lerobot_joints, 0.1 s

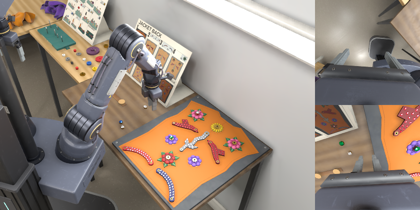R joints 14 24 -8 110 -24 41 42, 400 -354 75, 0 -1 -100, -71 -70 0, 27. L joints -22 -4 -24 110 -23 74 5, 340 300 259, 0 0 -100, 0 -100 0, 110. Torso joints 502. Base. Camera -644 -695 1086, 71 21 -68, 29 -96 0
{"right_j1.pos": 13.9, "right_j2.pos": 23.8, "right_j3.pos": -8.1, "right_j4.pos": 110.1, "right_j5.pos": -24.4, "right_j6.pos": 41.1, "right_j7.pos": 41.9, "right_grip.pos": 24, "left_j1.pos": -22.0, "left_j2.pos": -3.8, "left_j3.pos": -23.5, "left_j4.pos": 109.8, "left_j5.pos": -22.5, "left_j6.pos": 74.4, "left_j7.pos": 4.8, "left_grip.pos": 100, "t1.pos": 502.0, "forward.pos": 0.0, "left.pos": 0.0, "turn_left.pos": 0.0}

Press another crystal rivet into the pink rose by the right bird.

{"right_j1.pos": 9.6, "right_j2.pos": 30.2, "right_j3.pos": -7.1, "right_j4.pos": 106.4, "right_j5.pos": -25.4, "right_j6.pos": 40.5, "right_j7.pos": 48.1, "right_grip.pos": 24, "left_j1.pos": -22.0, "left_j2.pos": -3.8, "left_j3.pos": -23.5, "left_j4.pos": 109.8, "left_j5.pos": -22.5, "left_j6.pos": 74.4, "left_j7.pos": 4.8, "left_grip.pos": 100, "t1.pos": 501.9, "forward.pos": 0.0, "left.pos": -0.2, "turn_left.pos": 0.0}
